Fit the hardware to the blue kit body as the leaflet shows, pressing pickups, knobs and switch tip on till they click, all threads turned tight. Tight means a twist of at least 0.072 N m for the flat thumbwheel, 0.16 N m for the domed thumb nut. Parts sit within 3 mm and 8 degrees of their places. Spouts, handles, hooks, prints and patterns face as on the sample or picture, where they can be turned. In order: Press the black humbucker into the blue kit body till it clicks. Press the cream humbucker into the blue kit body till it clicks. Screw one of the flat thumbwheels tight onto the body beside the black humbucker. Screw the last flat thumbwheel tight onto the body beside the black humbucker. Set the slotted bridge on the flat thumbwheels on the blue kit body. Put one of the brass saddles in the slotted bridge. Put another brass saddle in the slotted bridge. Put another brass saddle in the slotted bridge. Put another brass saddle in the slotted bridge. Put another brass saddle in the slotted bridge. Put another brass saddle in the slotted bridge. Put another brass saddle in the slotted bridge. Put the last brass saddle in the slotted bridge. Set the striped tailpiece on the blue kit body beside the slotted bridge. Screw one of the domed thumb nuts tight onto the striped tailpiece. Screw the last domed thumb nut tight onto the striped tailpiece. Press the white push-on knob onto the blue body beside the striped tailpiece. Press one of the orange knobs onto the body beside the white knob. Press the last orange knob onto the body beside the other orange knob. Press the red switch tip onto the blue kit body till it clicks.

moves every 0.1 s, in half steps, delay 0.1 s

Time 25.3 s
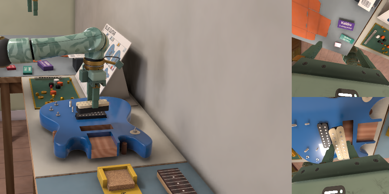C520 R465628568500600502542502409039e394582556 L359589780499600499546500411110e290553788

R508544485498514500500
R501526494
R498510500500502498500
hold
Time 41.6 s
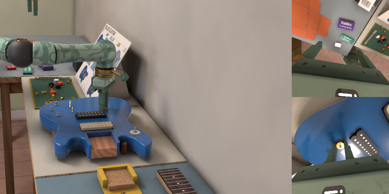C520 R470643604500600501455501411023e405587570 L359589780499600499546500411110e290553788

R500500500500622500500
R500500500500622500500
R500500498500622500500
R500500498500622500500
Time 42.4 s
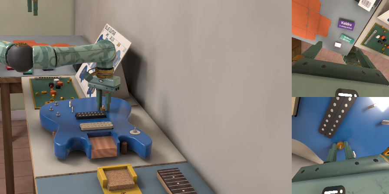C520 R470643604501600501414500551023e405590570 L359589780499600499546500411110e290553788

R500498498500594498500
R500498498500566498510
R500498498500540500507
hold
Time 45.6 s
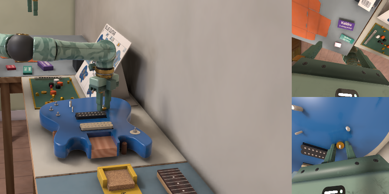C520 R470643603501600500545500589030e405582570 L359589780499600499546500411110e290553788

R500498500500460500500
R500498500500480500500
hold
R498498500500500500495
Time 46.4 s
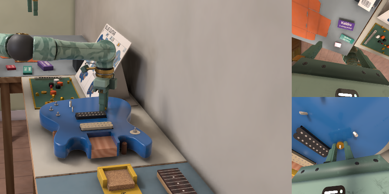C520 R470643604501600500521500598023e405582570 L359589780499600499546500411110e290553788

R498496500500584500500
R500496500500610500500
R500496500500622500500
R500496500500624500500
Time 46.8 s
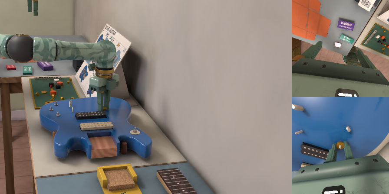C520 R470643604501600500568500573023e405582570 L359589780499600499546500411110e290553788

R500496500500624500500
R500496500500626500500
R500496500500626500500
R500496500500624500500e498498500
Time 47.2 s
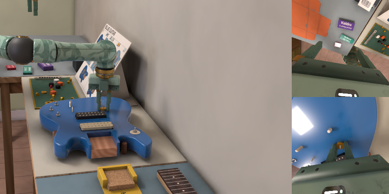C520 R470643604500600500600500493023e405584570 L359589780499600499546500411110e290553788

R500496500500624498500
R500496500500626498500
R500496500500626500500
R500496500500624500500
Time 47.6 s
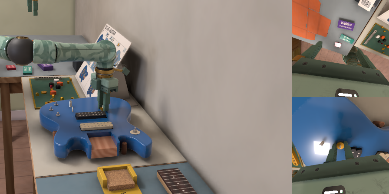C520 R470643604500600501557501418023e405585570 L359589780499600499546500411110e290553788

R500496500500624498500
R502496500500626498500
R502496500500626500500
R502496500500624500500
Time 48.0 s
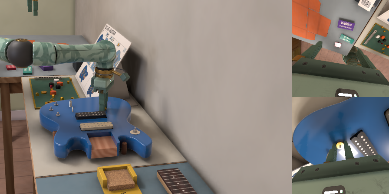C520 R470644604500600501471501404023e405587570 L359589780499600499546500411110e290553788

R502496500500624498500
R500496498498626500500
R500496498500626500500
R500496498500624500500
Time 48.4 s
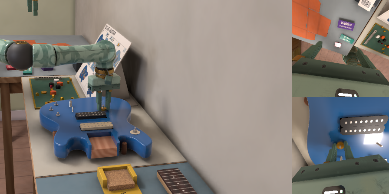C520 R470644604500600501404500473023e405589569 L359589780499600499546500411110e290553788

R500496498500624500500
R500496498498626500500
R500496500498626500500
R500496500500620498500e500500500
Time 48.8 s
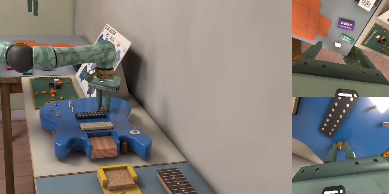C520 R470644604500600501419500558023e405591570 L359589780499600499546500411110e290553788

R500496500500596498500
R500496498500568500510
R500496498500540500508
hold
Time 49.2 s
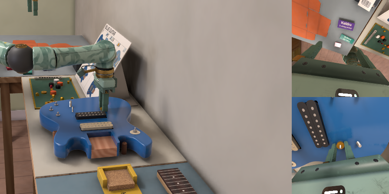C520 R470643604501600501465499594033e405591570 L359589780499600499546500411110e290553788

R498500500500484500500
R498500500500452500500
R500498500500416500500
R500498500500390500500
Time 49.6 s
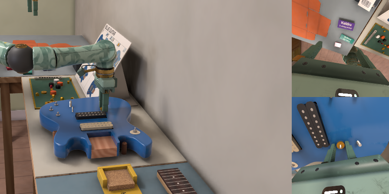C520 R470643604501600501458500591031e405591570 L359589780499600499546500411110e290553788

R498500500500378500500
R498500500500376500500
R498498500500374500500
R500498500500374500500
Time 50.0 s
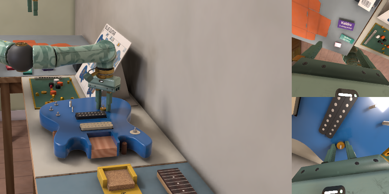C520 R470643604500600501402500519031e405589570 L359589780499600499546500411110e290553788

R498500500500374498500
R498498500500376498500
R498498500500376500500
R500498500500374500500
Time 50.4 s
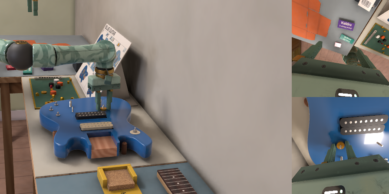C520 R470643604501600501424501436031e405588569 L359589780499600499546500411110e290553788

R500500500500374500500
R498500498500376500500
R498498500500376500500
R500498500500374500500
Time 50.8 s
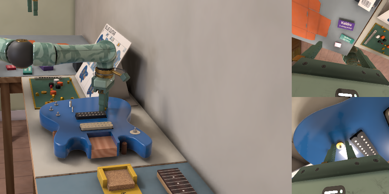C520 R470643604500600501502501400031e405586570 L359589780499600499546500411110e290553788

R500498500500374500500
R498498500500374500500
R498500500500374500500e498484500
R500500498500376500500
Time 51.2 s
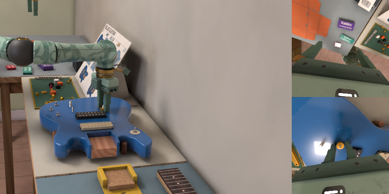C520 R470643604500600500580500440031e405584570 L359589780499600499546500411110e290553788

R500498500500376500500
R498498500500374500500
R498498500502374500500
R498498498502376500500
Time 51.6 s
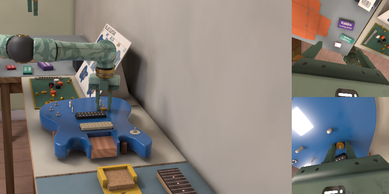C520 R470643604500600500597500525031e405583570 L359589780499600499546500411110e290553788

R500500498500376500500
R500500500500380500500
R500498500500402500500
R498498500500432500488
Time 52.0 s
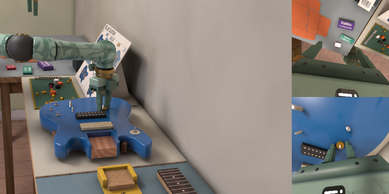C520 R470643604500600501544499590031e405582570 L359589780499600499546500411110e290553788

R498498500500462500500
R498500500500480500500
hold
R498500500500498500495
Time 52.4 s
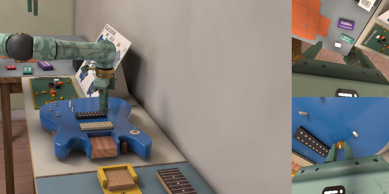C520 R470643604501600501520499598023e405581570 L359589780499600499546500411110e290553788

hold
hold
R498498500500524500500
R498498500500552500500
R498498500500584500500
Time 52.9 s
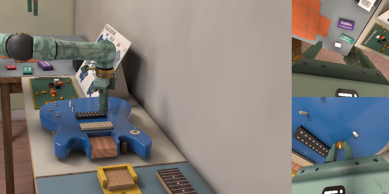C520 R470643604501600500530499595022e405582570 L359589780499600499546500411110e290553788

R498498500500608500500
R498498500500622500500
R498498500500626500500
R498498500500626500500
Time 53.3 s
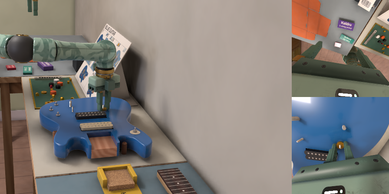C520 R470643603500600500582499557022e405583570 L359589780499600499546500411110e290553788

R500498500500626500500
R500498500500624500500
R500498500500624500500
R500498500500626500500e500500500
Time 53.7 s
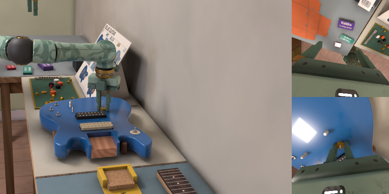C520 R470643603500600500592500461022e405585570 L359589780499600499546500411110e290553788

R500498500500626500500
R500498500500626500500
R502498500500624500500
R502498500500624500500
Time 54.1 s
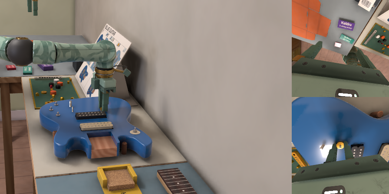C520 R469644604500600501527501404022e405586570 L359589780499600499546500411110e290553788

R502498500500626500500
R502498500500626500500
R502498500500626498500
R502498498500626498500
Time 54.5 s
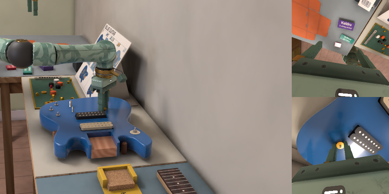C520 R469644604500600501451501413022e405587570 L359589780499600499546500411110e290553788

R502498498500624500500
R502498498500624500500
R502498498500624500500
R500498498500626500500
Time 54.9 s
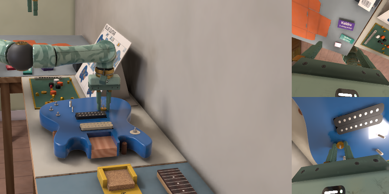C520 R470644604500600501400500495022e405590570 L359589780499600499546500411110e290553788

R500498498498626500500e498500500
R500498498500626500500
R500498498500620500500
R500498498498596500500
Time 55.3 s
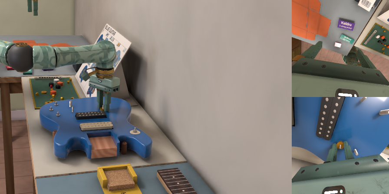C520 R470644604501600501434500575022e405590570 L359589780499600499546500411110e290553788

R500498498500568500510
R500498498500540500508
R498498500
R498498502498484500500
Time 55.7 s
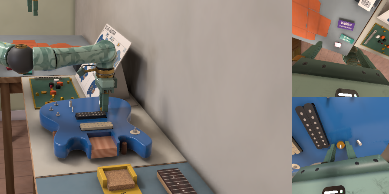C520 R470644603500600501470499595030e405591570 L359589780499600499546500411110e290553788

R498498500500452500500
R500500500500416500500
R500500498500390500500
R498498500500378500500
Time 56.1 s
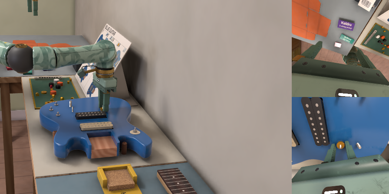C520 R470644603501600500435500576030e405590570 L359589780499600499546500411110e290553788

R498498500500376500500
R498498500500376500500
R500500500500376500500
R500500500500374500500
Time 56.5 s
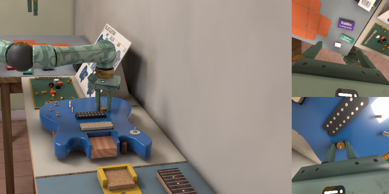C520 R470644604501600501400500509030e405589570 L359589780499600499546500411110e290553788

R498498500500374500500
R498498500500374500500
R498498500500376500500
R500498500500376500500
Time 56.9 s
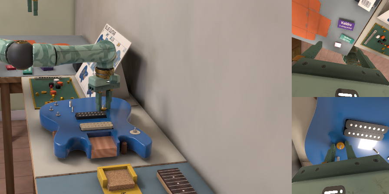C520 R470644604500600501431501427030e405588570 L359589780499600499546500411110e290553788

R500500500500376500500
R500500500502374500500
R498500500500374500500e500486500
R498498500500376500500
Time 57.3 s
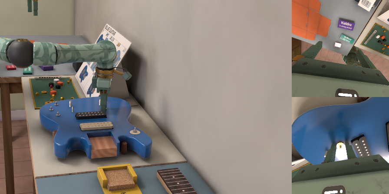C520 R470644604500600501513501401030e405586570 L359589780499600499546500411110e290553788

R498498500500376500500
R498498498500374500500
R500498498500374500500
R500498500500374500500
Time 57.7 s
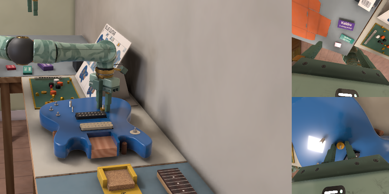C520 R470644604500600500586500448030e405584570 L359589780499600499546500411110e290553788

R500500500502376500500
R498500500500376500500
R498500498500376500500
R498498500500374500500
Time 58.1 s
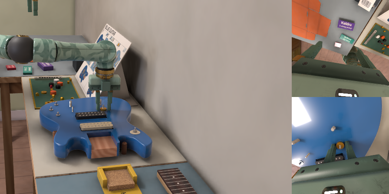C520 R470644604500600500594500534030e405583570 L359589780499600499546500411110e290553788

R500498500500380500500
R500498500500404500500
R498500500500432500488
R498498500500460500500
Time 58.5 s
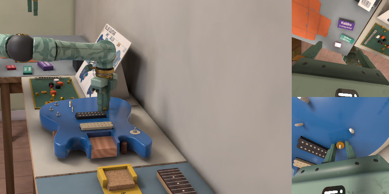C520 R470644604501600500539499592030e405582570 L359589780499600499546500411110e290553788

R498498500500480500500
hold
hold
R500498500500500500495
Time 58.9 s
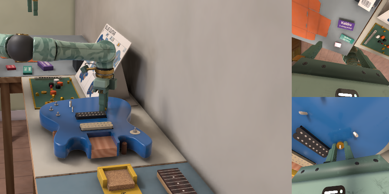C520 R470644604501600500520500598023e405582570 L359589780499600499546500411110e290553788

hold
hold
R500498500500524500500
R498498500500552500500
R498498500500584500500
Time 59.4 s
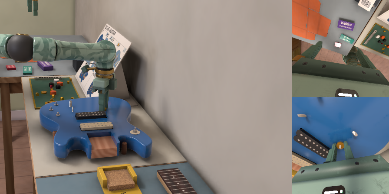C520 R470644604501600500537500593023e405582570 L359589780499600499546500411110e290553788

R498498500500608500500
R500498500500622500500e500498502
R500498500500626500500
R500498500500626500500
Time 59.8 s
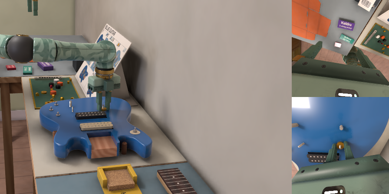C520 R470644604500600500589500546023e405583570 L359589780499600499546500411110e290553788

R500496500500624500500
R500496500500624500500
R500496500500626500500
R500496500500626500500
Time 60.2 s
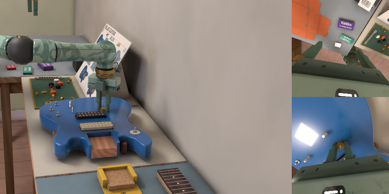C520 R470644604500600501592500460023e405584570 L359589780499600499546500411110e290553788

R500496500500626500500
R500496500500624500500
R500496500500620500500
R500496500500592500500
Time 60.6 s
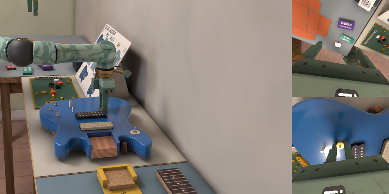C520 R470644604500600501516501401023e405586570 L359589780499600499546500411110e290553788

R500496500500562500500
R500496500500546498500
R500496500500542498500
R500496500500540500500
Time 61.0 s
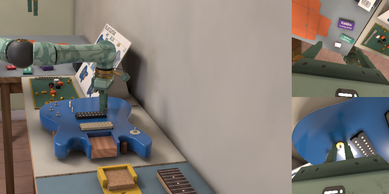C520 R470644604500600501481501402023e405587570 L359589780499600499546500411110e290553788

R500496500500546500500
R500496500500574500500
R500496500500604498500
R500496500500620498500
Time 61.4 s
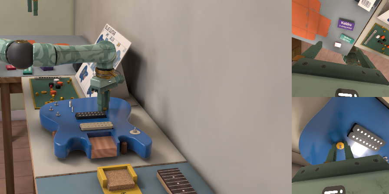C520 R470644604500600501440501420023e405587570 L359589780499600499546500411110e290553788

R500496500500624500500e500500500
R500496500500626500500
R500496500500626500500
R500494500500626500500
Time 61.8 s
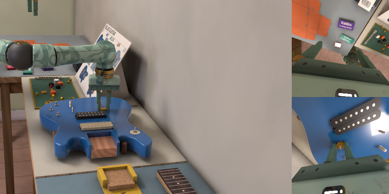C520 R470644604501600501400500507023e405589569 L359589780499600499546500411110e290553788

R500494500500620500500
R500494500500592498500
R498498500500464500500
hold
